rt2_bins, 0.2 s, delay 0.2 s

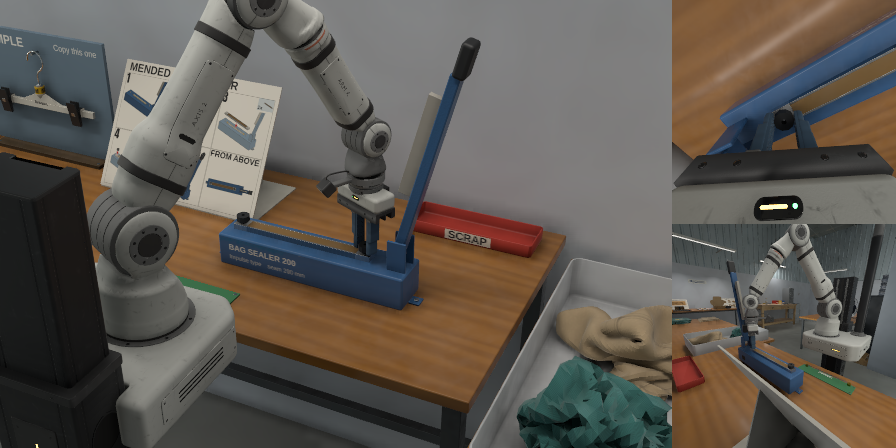R 464 -212 899, -1 0 -100, 44 90 -1, 26. Base. Camera -928 -827 1803, 78 38 -49, 43 -90 -1

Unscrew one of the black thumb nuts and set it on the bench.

0 128 128 128 130 127 219 217 128 128 128
